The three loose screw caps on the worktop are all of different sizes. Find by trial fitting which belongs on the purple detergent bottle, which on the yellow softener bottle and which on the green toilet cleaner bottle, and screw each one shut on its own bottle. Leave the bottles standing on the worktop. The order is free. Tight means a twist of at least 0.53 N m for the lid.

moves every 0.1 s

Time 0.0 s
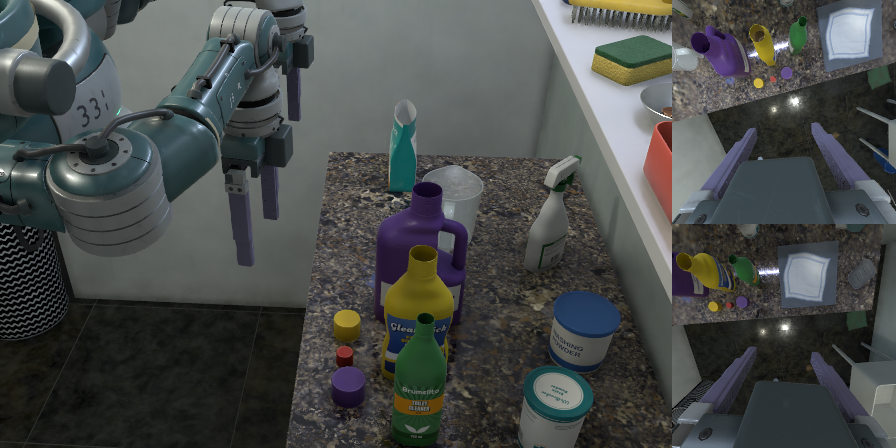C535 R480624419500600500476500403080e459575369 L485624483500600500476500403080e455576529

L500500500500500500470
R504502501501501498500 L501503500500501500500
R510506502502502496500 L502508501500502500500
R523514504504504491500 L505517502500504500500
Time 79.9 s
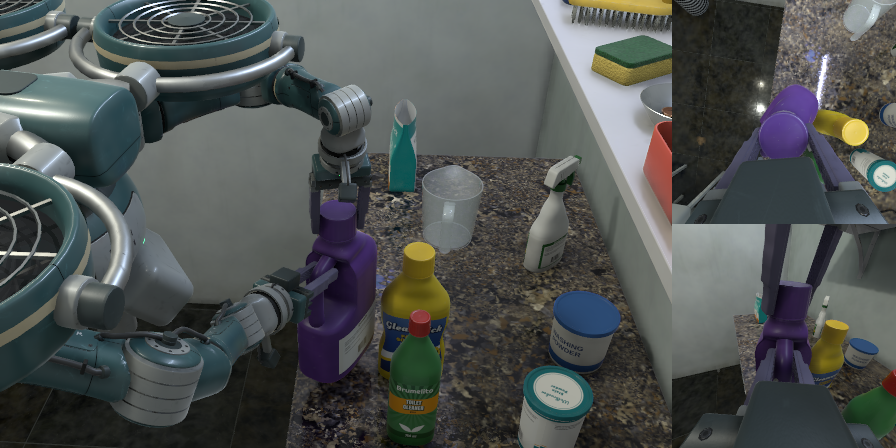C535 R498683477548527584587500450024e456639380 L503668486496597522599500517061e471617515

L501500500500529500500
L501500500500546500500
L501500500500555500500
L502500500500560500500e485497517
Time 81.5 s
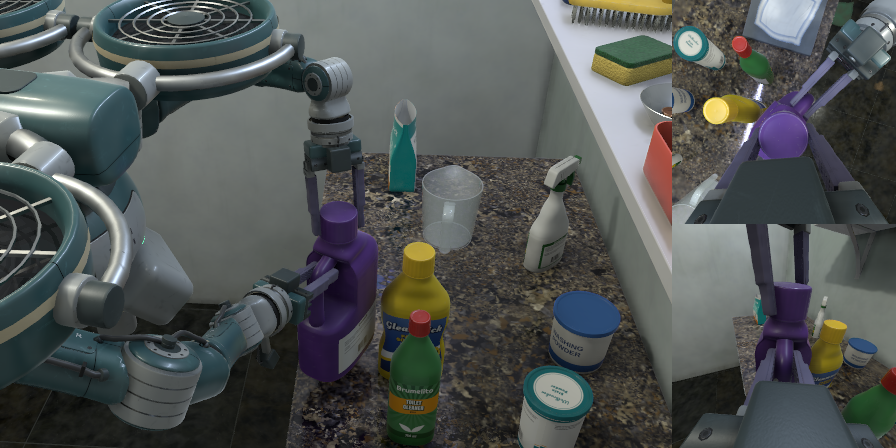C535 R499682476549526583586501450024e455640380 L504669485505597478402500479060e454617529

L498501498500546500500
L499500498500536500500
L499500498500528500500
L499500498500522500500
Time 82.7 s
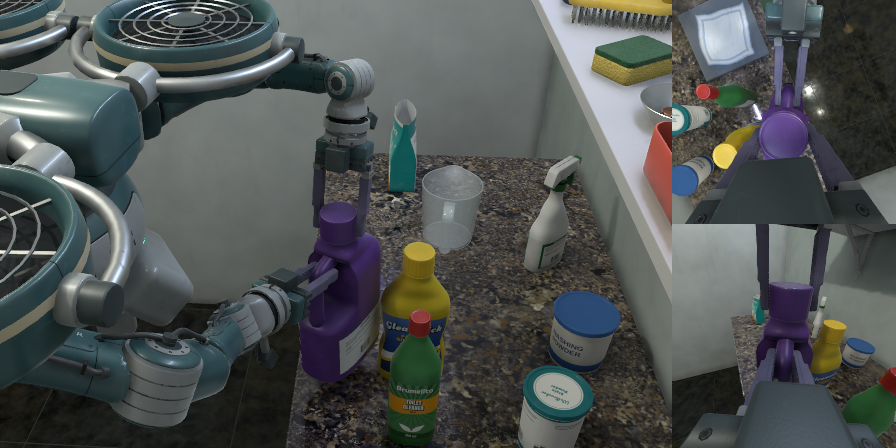C535 R499683476550526583586500448024e456640380 L504669484493597479407501537060e460617525

R500500500500500500500
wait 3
R501499500500499500540
R501499500500499500540
R501499500500499500540
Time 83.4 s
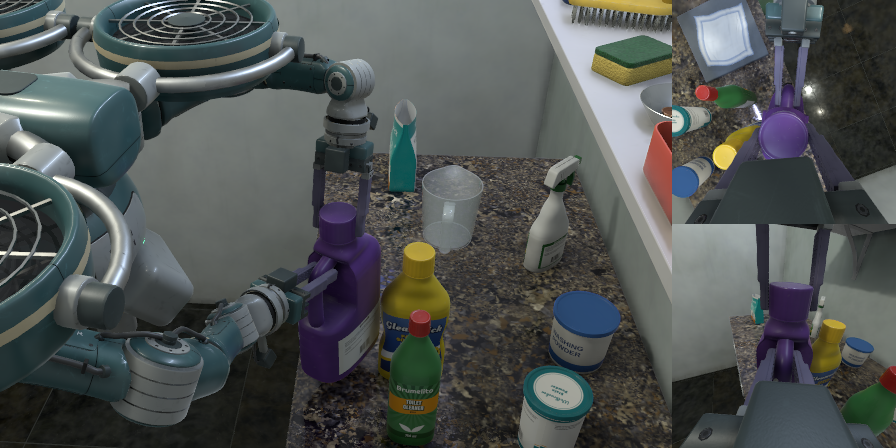C535 R498683476551526582585500447024e456640381 L504669484493597479407501538060e460617525

R501500500500499500540
R501500500500499500540
R500501500500499500537
hold
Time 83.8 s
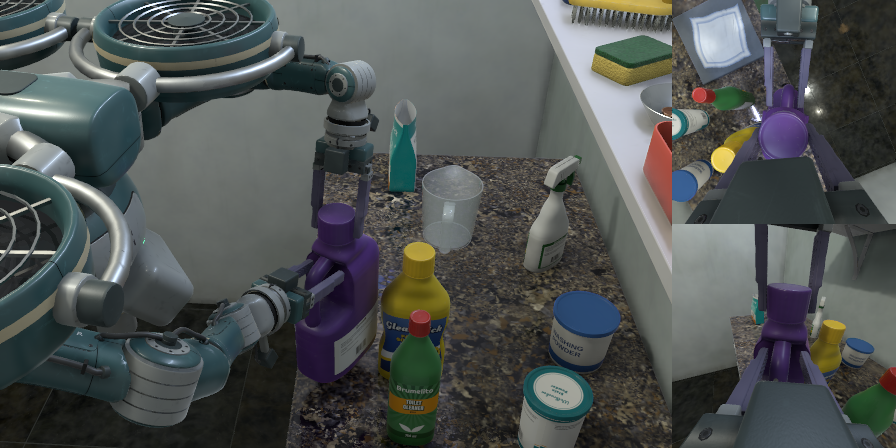C535 R499682477550526583585500448051e456640380 L503669484491597479408500540060e461617525

R500500500
hold
hold
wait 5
R500500500500499500500e498504497
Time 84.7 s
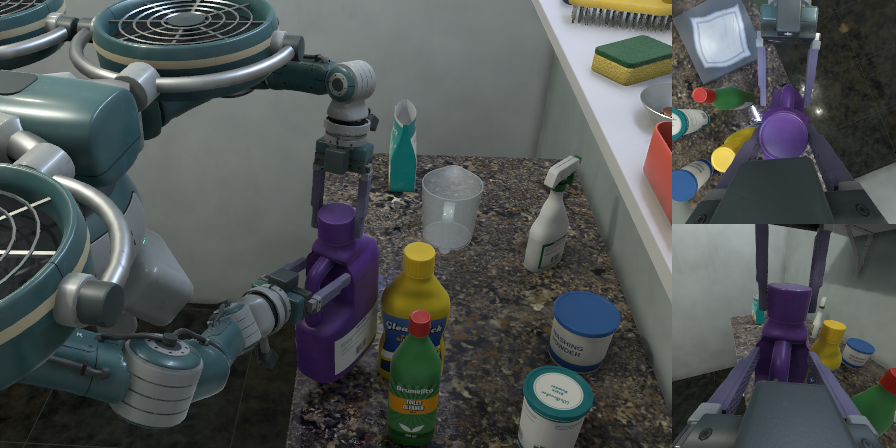C535 R499683477550526583586500448070e456640380 L503669484491597479408500540060e461617525

R500500500500498500500e496509495
R500500500e494513494
Re494513495
Re495510496
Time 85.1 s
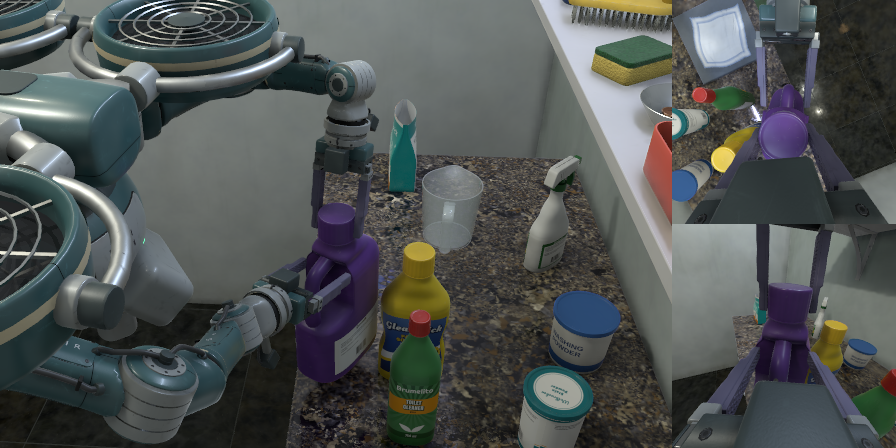C535 R498683477549526584587500450070e454644378 L503669484491597479408500540060e461617525

R499499498
R498499495
R496499491
R494499487
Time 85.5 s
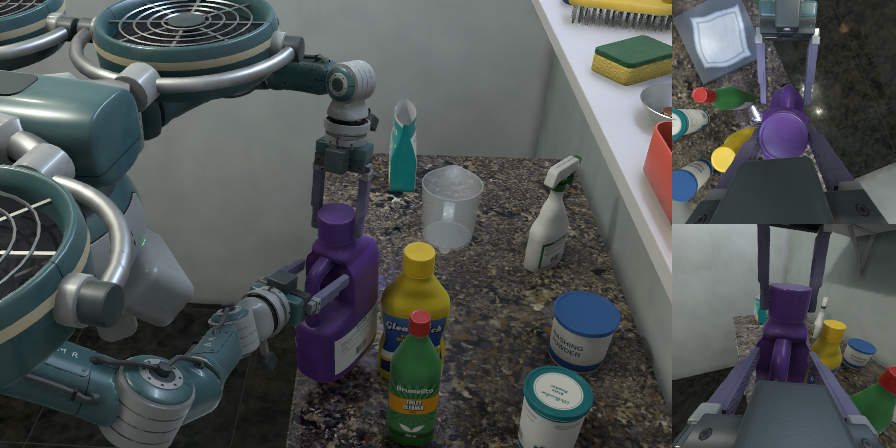C535 R498682475549526584586500450070e453645376 L503669484491597479408500540060e461618525

R493500483
R492500480
R493500476
R494500473 L500499500500499500500
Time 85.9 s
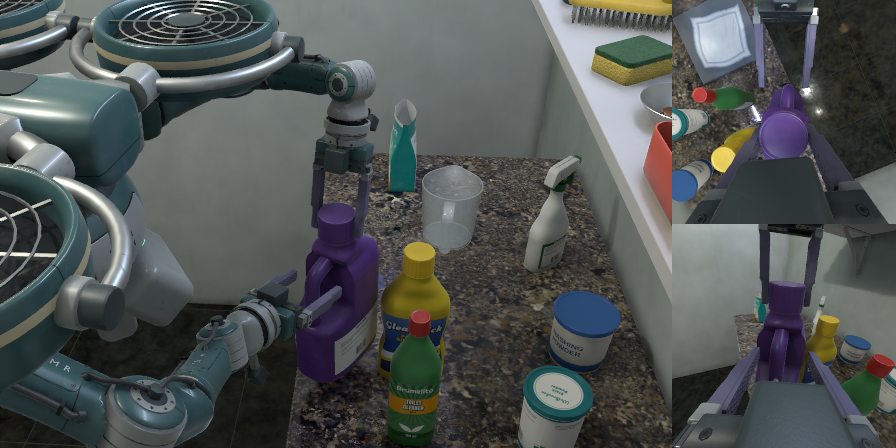C535 R495682467549526583586500450070e452645368 L503669484491597479408500540060e461618525

R496500471 L500498500500497500500
R498500471 L499498502500494500500
R501500471 L498498505500491500500
R504500471 L495499509500488500500
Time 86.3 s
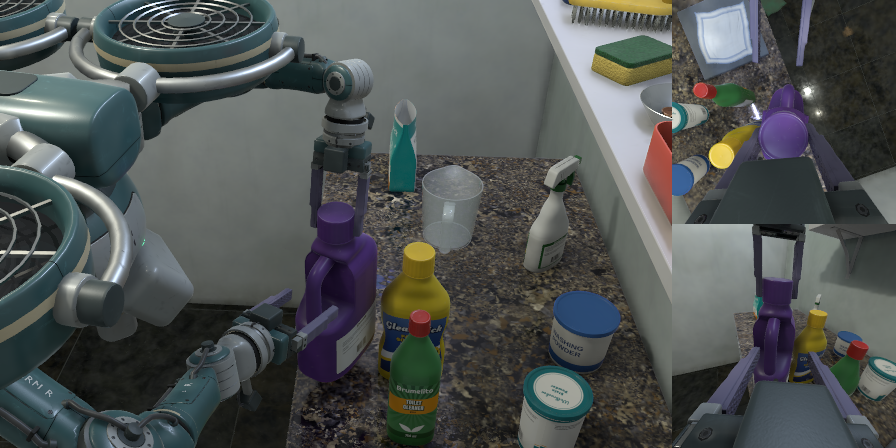C535 R494682456549526584586500450070e448645357 L503669485493597478406500533060e459617526

R507500471 L492499512500484500500
R510499472 L491499517500480500500
R513499473 L492498522500477500500
R515500474 L495498526500474500500
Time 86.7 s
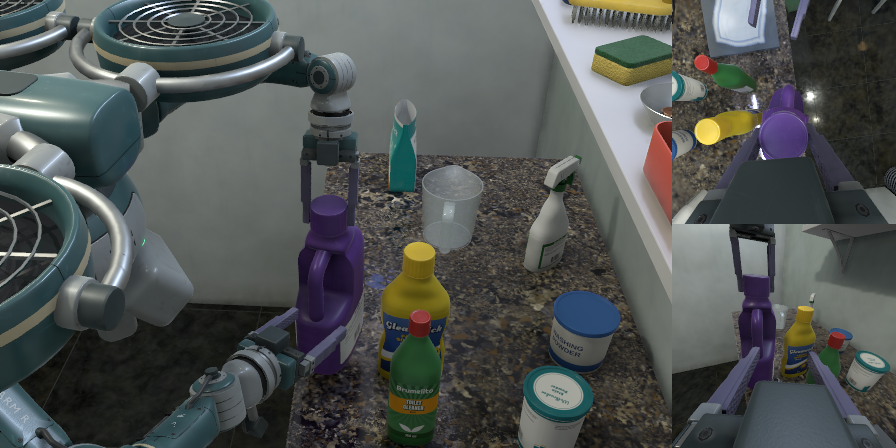C535 R497682445548526584587500450070e442647349 L500669491499597477400500508060e452617530

R516501475 L499499528500470501500
R516500478 L506499529500468501500
R514500482 L513499530500467500500
R512500487e493508501 L522498530501466499500
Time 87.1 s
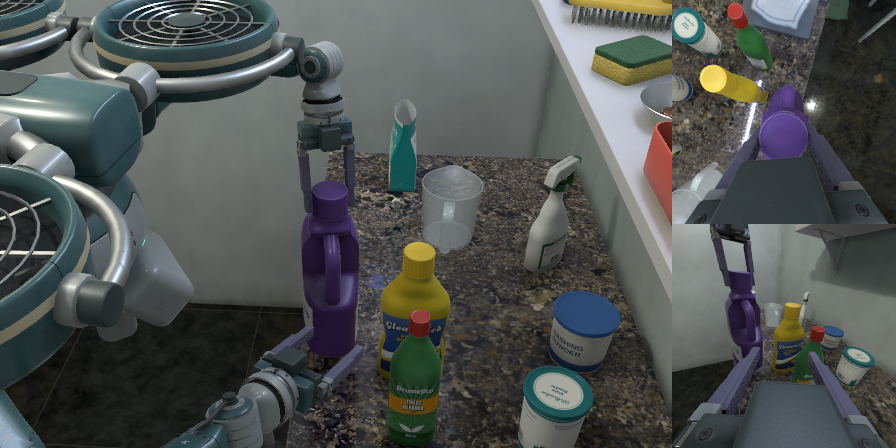C535 R503682436548526584587500450070e437651347 L501669502507597478405499467060e445617533

R509500491e495506502 L529499529501466500500
R507500494e498504502 L538500527500466500500
Re500501501 L545502526500467499500
L550504525501466499500
